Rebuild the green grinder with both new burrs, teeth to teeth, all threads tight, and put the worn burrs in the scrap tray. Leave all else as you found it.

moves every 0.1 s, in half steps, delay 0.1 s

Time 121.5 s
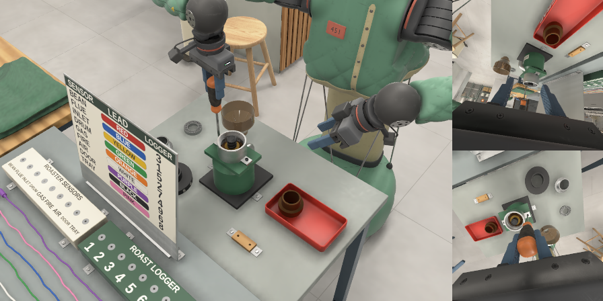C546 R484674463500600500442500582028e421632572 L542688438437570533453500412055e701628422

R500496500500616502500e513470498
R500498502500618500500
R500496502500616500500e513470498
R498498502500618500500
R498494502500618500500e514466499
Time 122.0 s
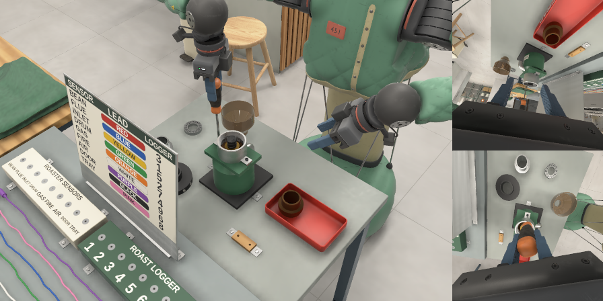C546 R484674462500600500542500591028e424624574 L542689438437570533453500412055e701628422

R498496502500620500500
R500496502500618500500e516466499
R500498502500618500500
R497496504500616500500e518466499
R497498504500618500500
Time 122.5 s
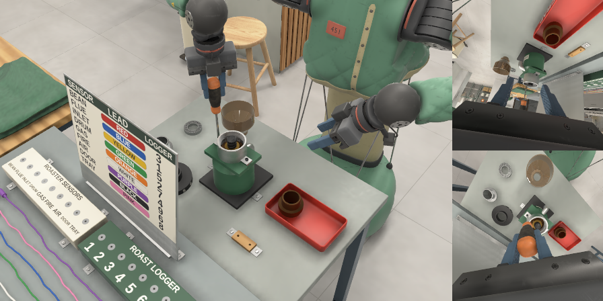C546 R483674462500600500600500507028e428614576 L542689438437570533453500412055e701627422

R499496504500616500500e523462498
R499496504500616500500
R499496504500620500500e527458499
R499498504500620500500
R499496504500620502500e531454496
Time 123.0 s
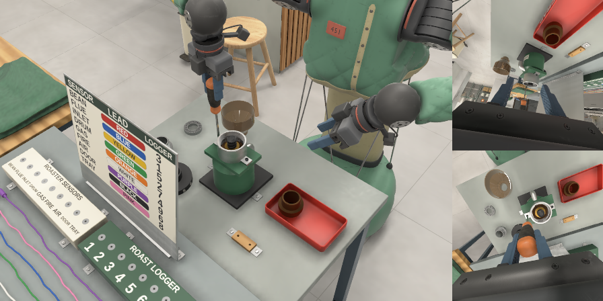C546 R483674462500600500555500417028e434603578 L542689438437570533453500412055e701628422

R499496506500624502500e537450497
R499496506500614500500
R499502504500572500500
R499508504500514500500e491516484
R500508502498450500500e471542482
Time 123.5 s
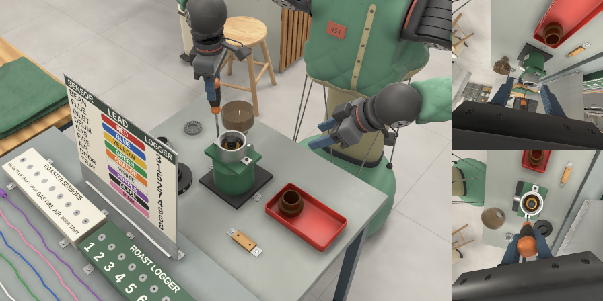C546 R483674463500600501473500404028e441592580 L542689438437570533453500412055e701628422

R498504502498402500500e463556481
R498504502500380498500
R500504500498378500500e467558480
R502504500498380500500
R502504502498380500500e475550481
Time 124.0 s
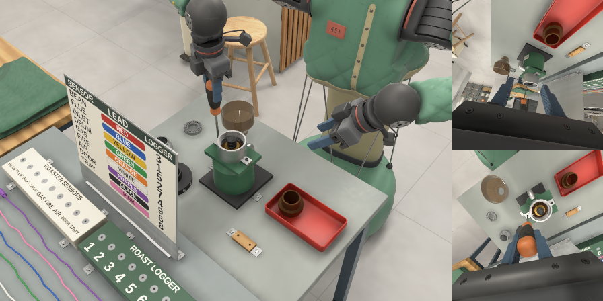C546 R483675463500600501558501419028e433604578 L542689438437570533453500412055e701627422

R500504502498380498500
R500504502498384498500e479548480
R502504502498380498500
R502504502498382500500e484544479
R502504502498380500500
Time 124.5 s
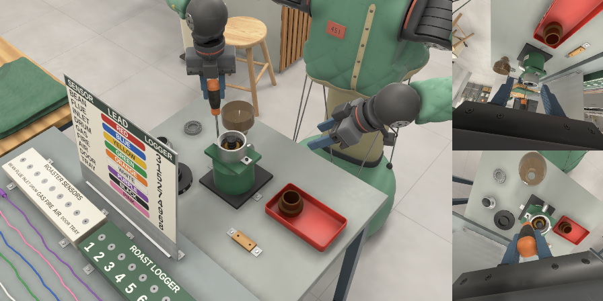C546 R483675462500600500599500511028e428615576 L542689438437570533453500412055e701628422

R502504502498380500500e485542483
R502504502498384498500
R502504502498382498500e487540483
R501504504498382498500
R501504504498382500500e487542485
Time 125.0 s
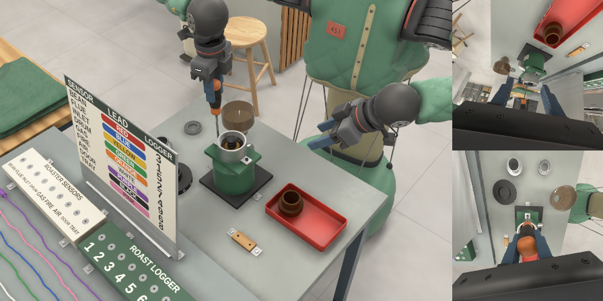C546 R483675462500600501539499592028e424624573 L542689438437570533453500412055e701628422

R501504504498382498500e488540486
R501504504500380498500
R501504504498380498500e490538486
R499504504498382498500
R499504504498382498500e490540486
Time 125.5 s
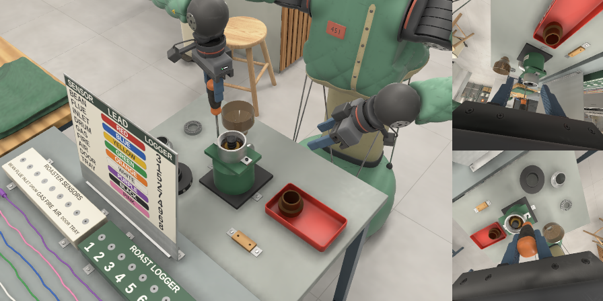C546 R483675463500600500438499579028e421632572 L542689438437570533453500412055e701628422

R499504504500384500500
R499504504500398500500e494530487
R499504504498436500500
hold
R502504502500496500500
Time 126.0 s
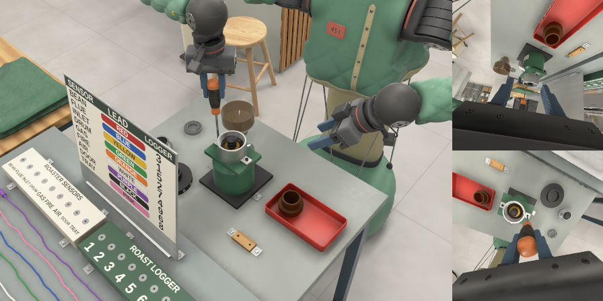C546 R483675463500600500401500511028e419638570 L542689438437570533453500412055e701628422

hold
hold
R499494504
R499488504498508500500
R502486502498548500500
